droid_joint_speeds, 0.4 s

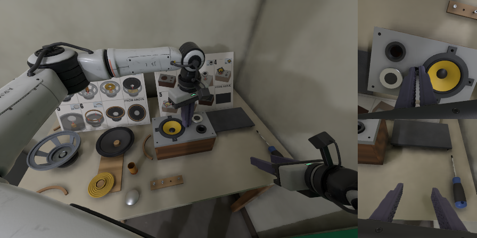R joints 13 40 -21 138 -145 86 23, 444 -175 113, 59 26 -77, 41 -91 0, 60. L joints 90 26 -91 84 -90 89 -71, 512 113 129, 0 0 -100, -77 63 0, 7. Torso joints 367. Base. Head 18 46. Camera 146 25 537, 66 22 -72, 31 -95 0

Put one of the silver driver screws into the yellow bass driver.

[0.00, 0.00, 0.00, 0.00, 0.00, 0.00, 0.00, 0.53, 0.00, 0.00, 0.00, 0.00, 0.00, 0.00, -0.32, 0.82, 0.000, 0.000, 0.000, 0.000, 0.00, 0.00]
